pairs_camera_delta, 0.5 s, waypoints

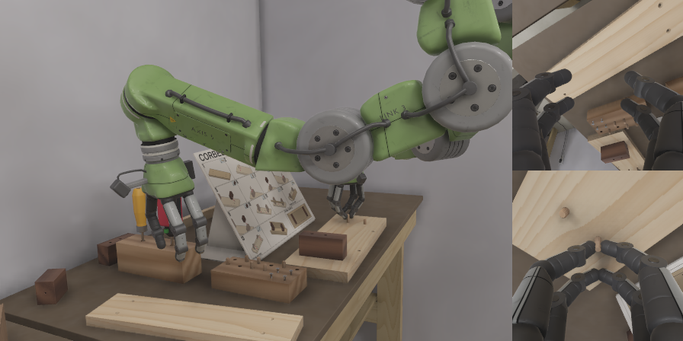R 256 120 1386, 0 96 27, -94 9 -33, 2, tips 18 -8 147, 18 10 146, -18 6 145, -18 -5 145. L -130 124 814, 15 96 25, -57 -13 81, 57, tips 18 37 146, 18 -37 146, -18 -36 146, -18 37 146. Base. Camera 420, -4 -98 -17

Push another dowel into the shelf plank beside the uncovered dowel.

R: position x=-1 y=-12 z=-3 rotation rx=+0.0 ry=+0.0 rz=+0.1 grip=+11 thumb thumb_x=+0 thumb_y=-8 thumb_z=+0 index index_x=+0 index_y=+6 index_z=+0 middle middle_x=+0 middle_y=+6 middle_z=+0 ring ring_x=+0 ring_y=-8 ring_z=+0 | L: position x=+0 y=+0 z=+0 grip=+1 thumb thumb_x=+0 thumb_y=+0 thumb_z=+0 index index_x=+0 index_y=+0 index_z=+0 middle middle_x=+0 middle_y=+0 middle_z=+0 ring ring_x=+0 ring_y=+0 ring_z=+0 | base forward=+0 left=+0 turn_left=+0.0
